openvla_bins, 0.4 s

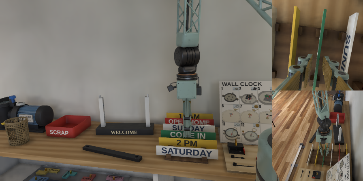R 235 184 1012, 6 98 20, 27 -20 94, 26. Camera 463, -5 -98 -20

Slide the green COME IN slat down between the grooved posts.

128 129 128 128 128 129 0
